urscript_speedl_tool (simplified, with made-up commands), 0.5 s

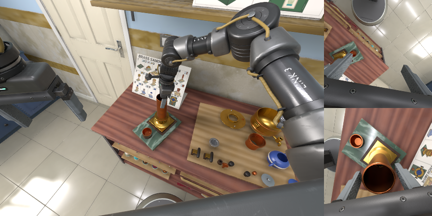R -1 503 477, -16 99 -2, -11 0 99, 74. L -242 234 167, 0 100 0, -99 0 -13, 110. Camera 1536, 0 77 64, 100 0 0

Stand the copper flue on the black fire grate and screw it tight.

right: speedl(in_tool([-0.001, 0.000, 0.000, -0.01, -0.23, 0.00]), a=5)
right: rq_move(84)
left: speedl(in_tool([0.000, 0.000, 0.000, 0.00, 0.00, 0.00]), a=5)
left: rq_move(0)
